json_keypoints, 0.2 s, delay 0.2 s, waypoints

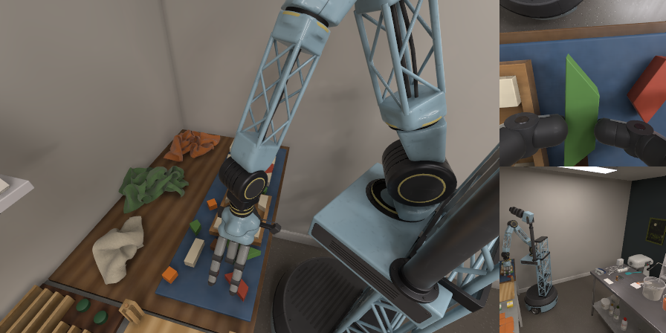R 288 382 65, -1 4 -100, -47 88 4, 22, tips 0 -25 158, 30 115 165, 0 20 160, -30 114 166. Camera 16 605 687, 56 -51 -65, -66 -75 3
{"arm": {"points": [289.4, 377.4, 184.9, 297.7, 363.8, 64.1, 278.0, 400.3, 65.8], "thumb": [0.0, -24.9, 158.1], "index": [30.3, 115.1, 164.8], "middle": [0.0, 19.9, 160.0], "ring": [-30.3, 113.9, 165.5]}}

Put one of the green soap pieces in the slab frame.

{"arm": {"points": [342.6, 351.5, 208.0, 342.9, 343.2, 87.6, 342.8, 369.9, 88.7], "thumb": [0.0, -22.1, 156.5], "index": [30.3, 108.7, 169.2], "middle": [0.0, 16.0, 157.9], "ring": [-30.3, 107.2, 169.5]}}
